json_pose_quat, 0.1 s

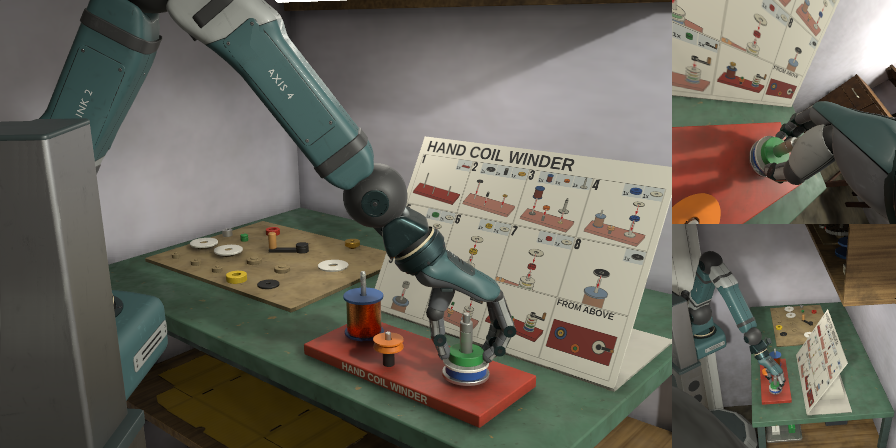R 112 -503 63, 0 0 -100, 8 -100 0, 38, tips 15 18 124, 24 72 126, 6 71 125. Base. Camera -767 -462 495, 95 13 -29, 13 -99 -4
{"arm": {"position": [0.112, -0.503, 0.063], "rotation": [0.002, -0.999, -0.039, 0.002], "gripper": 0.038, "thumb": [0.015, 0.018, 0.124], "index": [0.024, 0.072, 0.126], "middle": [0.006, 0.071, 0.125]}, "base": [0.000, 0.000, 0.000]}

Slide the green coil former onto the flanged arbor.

{"arm": {"position": [0.112, -0.503, 0.062], "rotation": [0.001, -0.999, -0.039, 0.002], "gripper": 0.040, "thumb": [0.015, 0.016, 0.124], "index": [0.024, 0.074, 0.126], "middle": [0.006, 0.073, 0.125]}}
